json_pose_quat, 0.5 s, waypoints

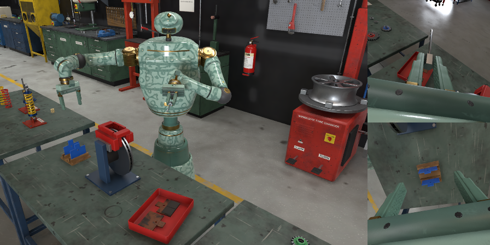R 424 -499 385, 5 7 -100, 79 -61 0, 86. L 545 41 451, 94 -9 -32, -9 -100 0, 18. Base. Camera 1874 134 960, -91 -2 -42, -2 100 0
{"right": {"position": [0.424, -0.499, 0.385], "rotation": [0.018, -0.896, -0.442, -0.039], "gripper": 0.086}, "left": {"position": [0.545, 0.041, 0.451], "rotation": [0.028, 0.811, -0.036, 0.583], "gripper": 0.018}, "base": [0.000, 0.000, 0.000]}

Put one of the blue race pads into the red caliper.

{"left": {"gripper": 0.000}, "base": [-0.029, -0.030, -0.009]}
